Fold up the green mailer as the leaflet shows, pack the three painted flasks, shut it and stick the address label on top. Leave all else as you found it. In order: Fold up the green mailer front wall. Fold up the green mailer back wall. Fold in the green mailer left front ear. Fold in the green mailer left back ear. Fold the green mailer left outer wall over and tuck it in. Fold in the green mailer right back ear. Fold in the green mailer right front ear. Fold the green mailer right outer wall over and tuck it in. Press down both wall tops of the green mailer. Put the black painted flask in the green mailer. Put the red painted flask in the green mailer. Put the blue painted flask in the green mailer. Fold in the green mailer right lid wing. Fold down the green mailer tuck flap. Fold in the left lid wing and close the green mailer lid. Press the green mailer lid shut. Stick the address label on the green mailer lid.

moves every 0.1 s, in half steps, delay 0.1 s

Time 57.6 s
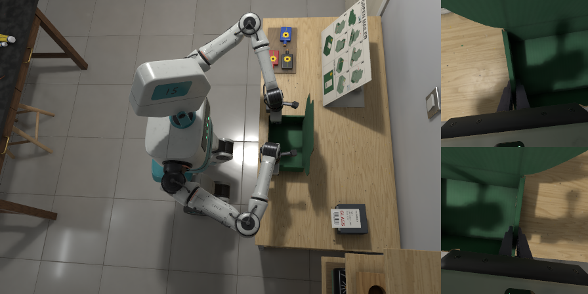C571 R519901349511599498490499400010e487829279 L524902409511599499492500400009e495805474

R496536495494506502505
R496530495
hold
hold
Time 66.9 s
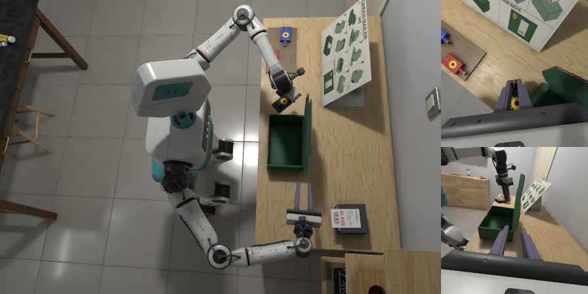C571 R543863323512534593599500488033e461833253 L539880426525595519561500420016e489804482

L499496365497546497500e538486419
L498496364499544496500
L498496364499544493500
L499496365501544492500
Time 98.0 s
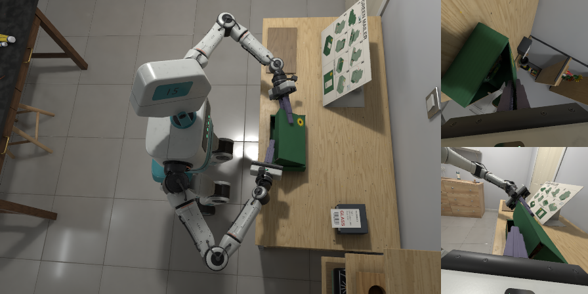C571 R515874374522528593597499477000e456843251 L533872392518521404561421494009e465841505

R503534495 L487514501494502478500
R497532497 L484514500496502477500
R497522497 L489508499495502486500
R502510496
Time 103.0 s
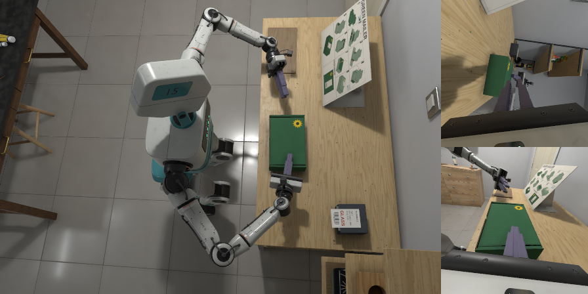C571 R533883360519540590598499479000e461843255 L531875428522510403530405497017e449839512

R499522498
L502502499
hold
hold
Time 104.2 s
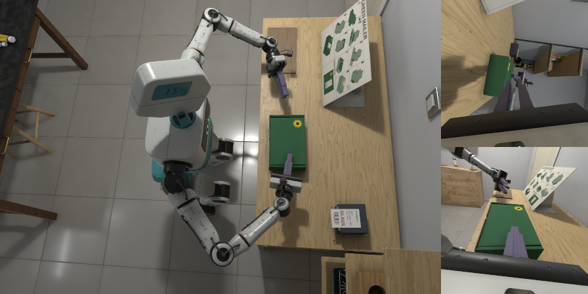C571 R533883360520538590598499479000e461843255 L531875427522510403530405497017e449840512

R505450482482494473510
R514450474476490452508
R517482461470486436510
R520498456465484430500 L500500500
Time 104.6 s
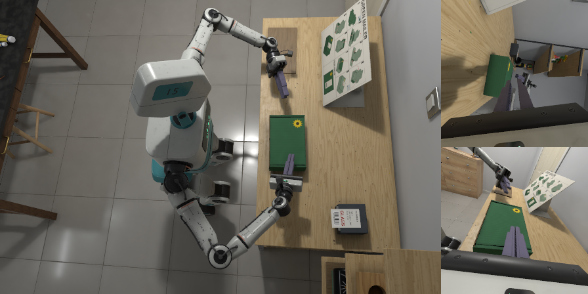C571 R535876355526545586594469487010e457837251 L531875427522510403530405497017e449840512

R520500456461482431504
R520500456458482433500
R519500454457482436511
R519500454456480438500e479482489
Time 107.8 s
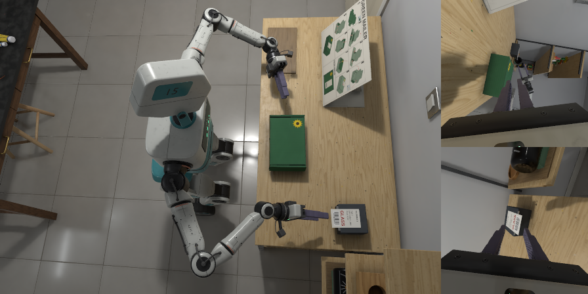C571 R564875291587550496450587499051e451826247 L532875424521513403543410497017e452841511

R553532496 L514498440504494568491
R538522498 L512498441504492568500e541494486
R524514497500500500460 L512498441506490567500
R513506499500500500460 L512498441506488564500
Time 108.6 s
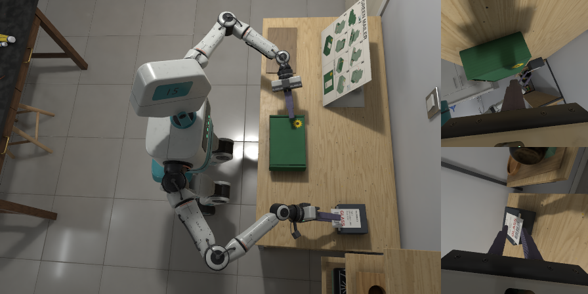C571 R575882290586550495450586499015e458829250 L538874397510535407599489507000e472838502

hold
hold
R501498502
hold
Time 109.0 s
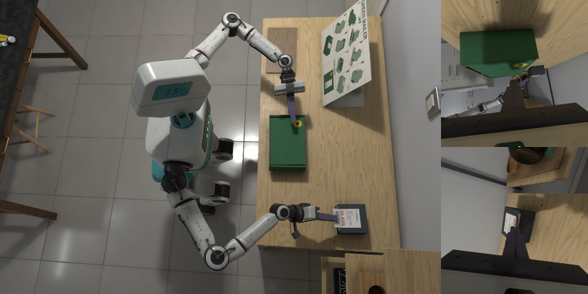C571 R575882290586550495450586499000e458829250 L538874394510538408599499510000e473837501

R501494502
R504472502
R510442502
R514412504e504458502 Le500500500
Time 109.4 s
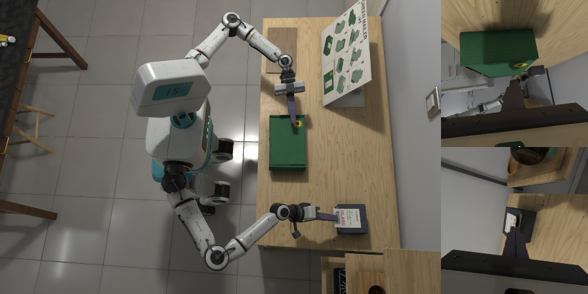C571 R575879290586550495450586499000e458828250 L538874394510538408599499510000e473837502

R511398509e503452503
R490418540500500503500e508464506
R467452577500500506500e520474514
R448480599500502506500e533482522
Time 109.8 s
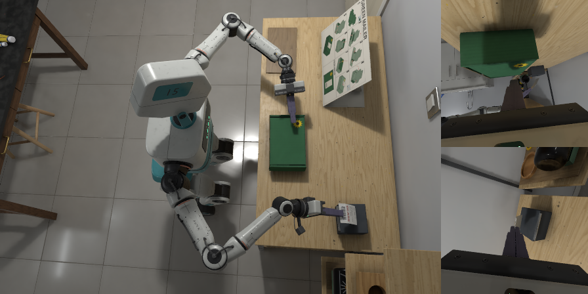C571 R575859297586551496449586499000e460818252 L538874394510538408599499510000e473837502

R440502608500502506500e539488527
R439510609500502506500e549486537
R437512611501502507500
R436512612501500507500
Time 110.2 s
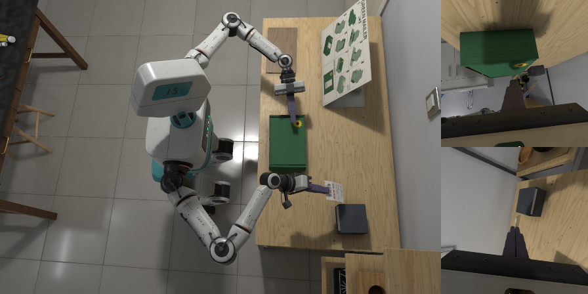C571 R561859321583555494445583499000e471815260 L538874394510538408599499510000e473837502

R437512611501500507500
R437514611501502507500
R437514611501502507500
R437514611501500507500e560488602
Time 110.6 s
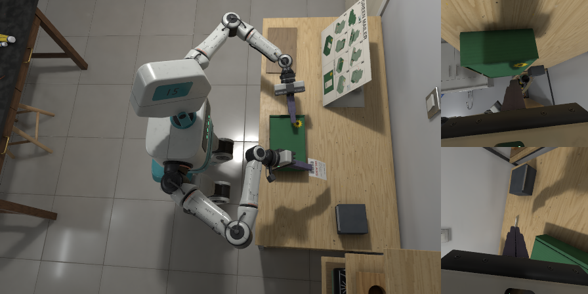C571 R549861342581559494441581500000e482814272 L538874394510538408599499510000e473837502

R437512611501500507500
R437510611501502507500
R439512604501500507500e529478618
R462508563e511474576
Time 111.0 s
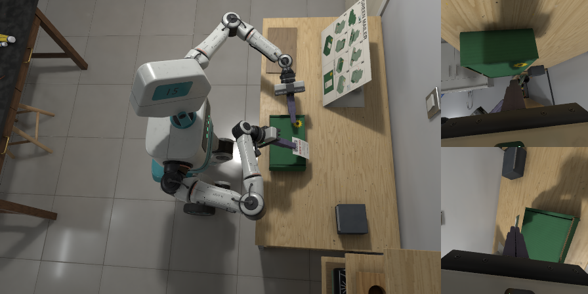C571 R534864367577563494437578501000e494813297 L538874394510538408599499510000e473837501

R487502519e501488523
hold
R502500499500500500500
hold
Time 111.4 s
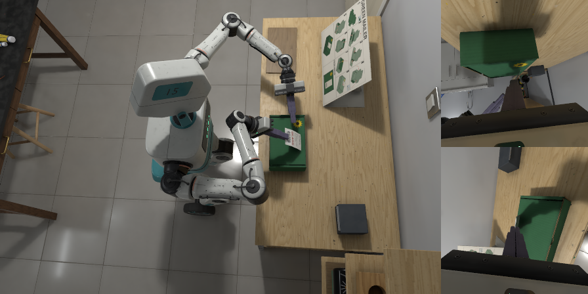C571 R529865375577564494436577501000e495809307 L538874394510538408599499510000e473837501

hold
hold
hold
L497500500
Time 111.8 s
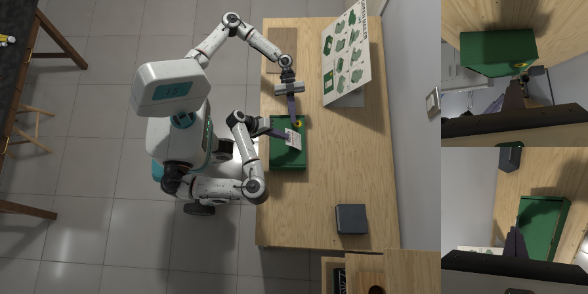C571 R529865375577564494436577501000e495809307 L538874394510538408599499510000e473837502

hold
hold
hold
R499520498500500506500 L500500497500502500500
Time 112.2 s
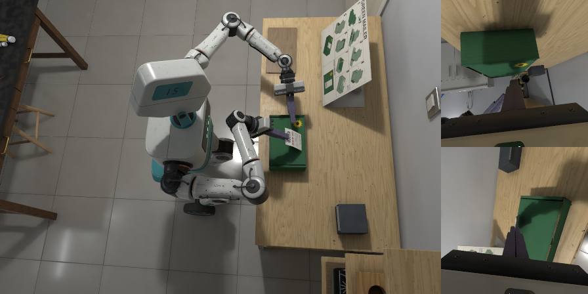C571 R529865375577564494436577501000e495809307 L538874394510538408599499510000e472837502

R497542497501502510500 L502500490
R485552498502502514500 L507504459
R472554498502502520500 L512510426
R475548498501500523500 L512516410
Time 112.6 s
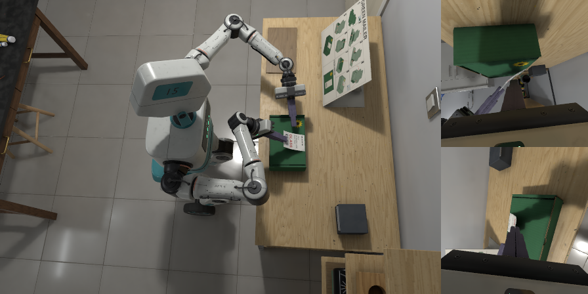C571 R526875374569572493428569503000e496814306 L539875385509538408600499509000e478838497

R484540500502500520500 L508522416500500500500
R490530501501500513500 L503530439
R494520500 L501534467
R496514501500500503500 L499534487
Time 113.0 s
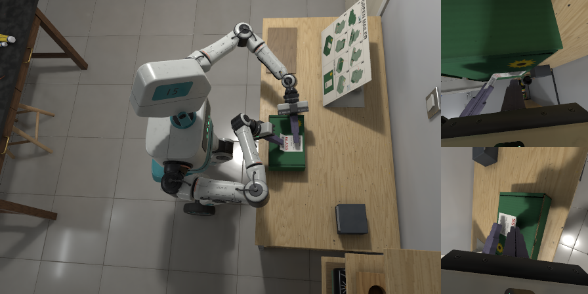C571 R524881374563578493422563503000e496817306 L540881371509538408600499509000e486842489

L500530497
L501520502
R497514500500500506520
hold
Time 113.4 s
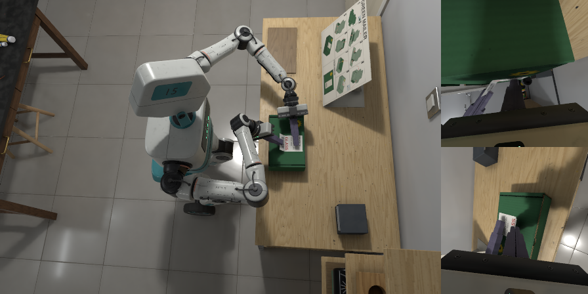C571 R524881374563577493423564503000e496817306 L541883371509536407600499509000e485844488

R498516501
R503508500
hold
hold
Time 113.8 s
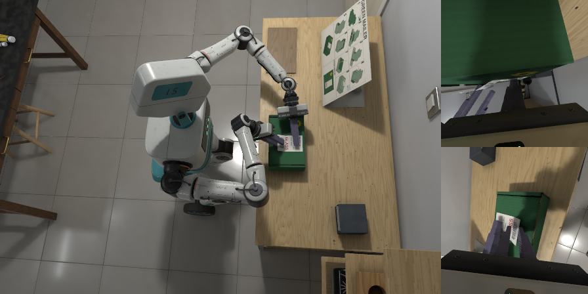C571 R523883374561579493421562503020e496818306 L541883371509536407600499509000e485845488

R500496500
R489484502
R479470503
R469458504
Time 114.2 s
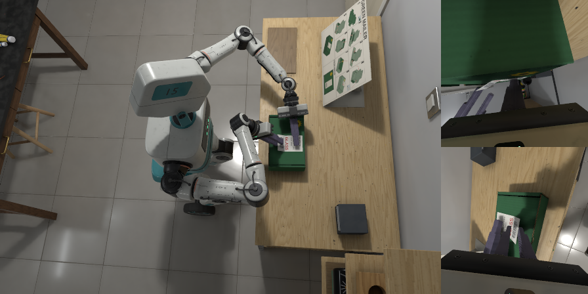C571 R521880374561579493421562503020e496817306 L541883371509536407600499509000e485845488

R464450505e495454512 L497518503
R467444505e488426513 L493498504
R473440502500500500507e481418509 L486480505
R477442489e479436492 L466476503
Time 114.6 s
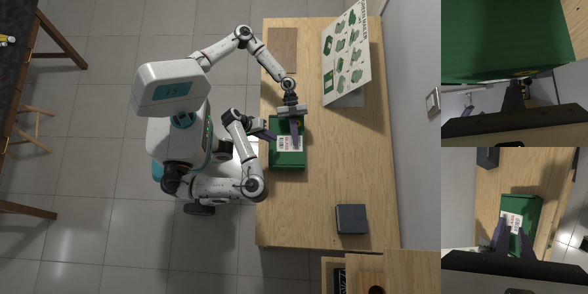C571 R514867375562579494421562503020e493803308 L539881371509537408600500509000e485842490

R481446472500500500517e479454470 L445490503
R486452459e472452456 L457508503
R492458451498500501512e467454447 L483520502
R494460447e470470441 L496528501
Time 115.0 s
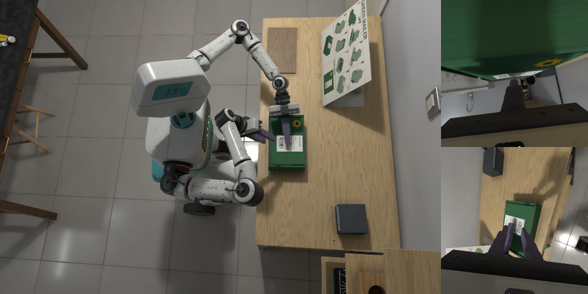C571 R510856367562579494421562503049e487792299 L531882372509538408600499509000e481841493

R492462446500500500511 L500526500
R491464444 L499520498
R494468447 L498520501
R499480469
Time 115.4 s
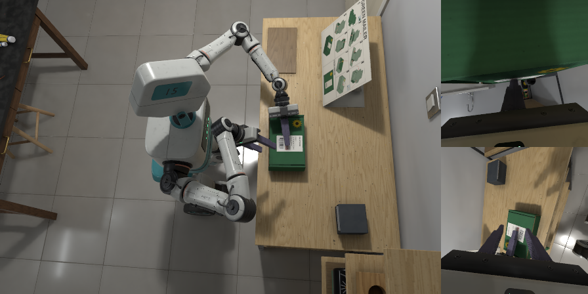C571 R508847355562578494422562503060e481790285 L531883371509536407600499509000e481843493

R502494490 L498516504
L495498504
L490478504
R500500500 L467474502
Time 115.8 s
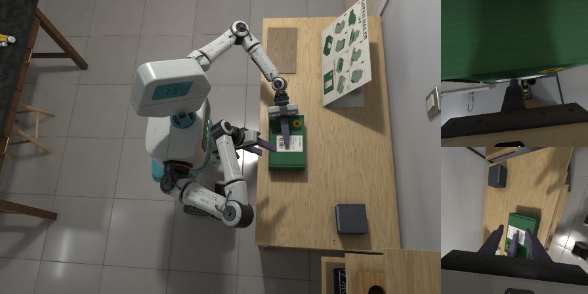C571 R509847354561579494421562503060e480790284 L530881372509537408600500509000e481841494

L445490503
L457508503
L482520500
L494528500
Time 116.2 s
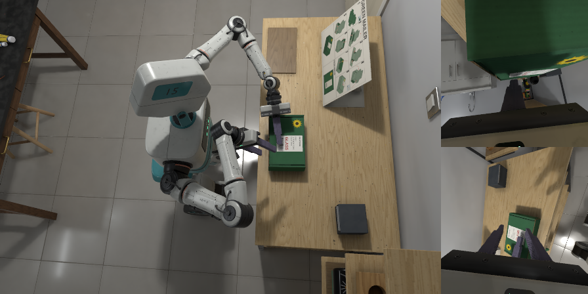C571 R508846354562579494421562503060e480790284 L522881372509538408600499510000e478838497

L499528498
L500520500
L500520503
hold
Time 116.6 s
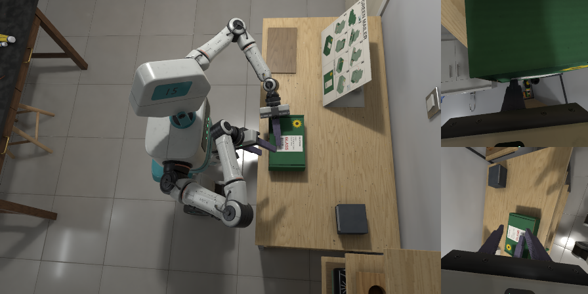C571 R508846354562578494422562503060e480790284 L521883372509536407600499509000e477841497

L500516503
L500494503
L501466504
L502434506
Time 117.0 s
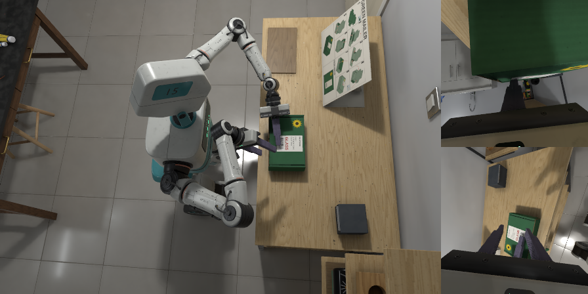C571 R508847354561579494421562503060e480790284 L521882372509537408600500509000e477841497

L499426514501500502516
L500438537
L505454560500500500530
L505464573
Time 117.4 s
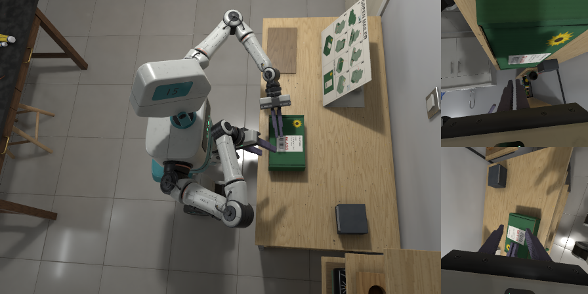C571 R508846354562579494421562503060e480790284 L522867380509538408600500510029e472831503

L502470575500502500516
L502472575
L505472575498500501515
L506474577
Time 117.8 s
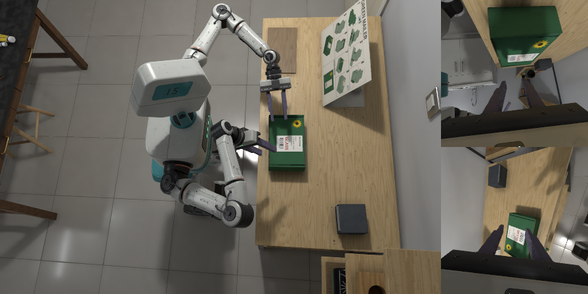C571 R508846354562579494421562503060e480790284 L522860397509538408600500510060e460829509

L504476571
L503484543
hold
hold
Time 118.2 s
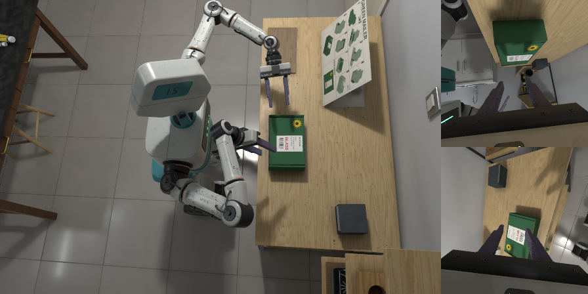C571 R508846354562579494421562503060e480790284 L523856407509538408600500510060e455828511

hold
hold
hold
L500500500
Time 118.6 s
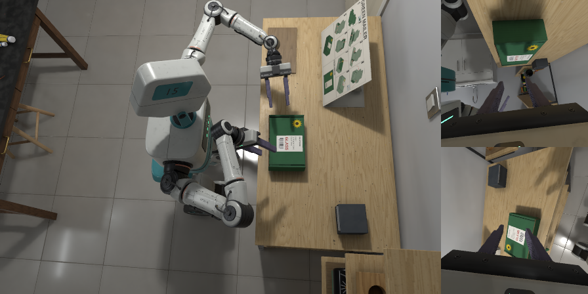C571 R508846354562579494421562503060e480790284 L523856407509538408600500509060e455828511

hold
hold
hold
hold
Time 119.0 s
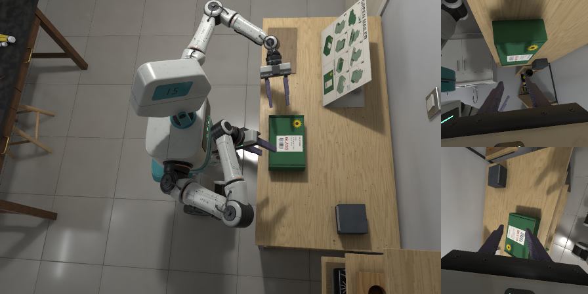C571 R508846354562579494421562503060e480790284 L523856407509538408600500509060e455828511

done
